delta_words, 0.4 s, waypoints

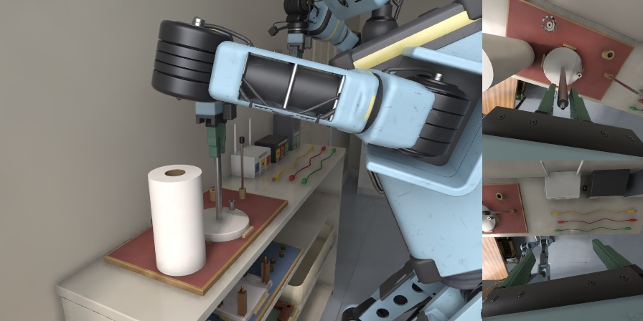R 178 81 1185, 0 100 0, 27 0 96, 110. L -59 230 805, 0 100 0, 37 0 93, 27. Base. Camera 446, 0 30 95, 100 1 0

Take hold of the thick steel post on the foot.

R right 0 L away 1 ccw 53 B500500500
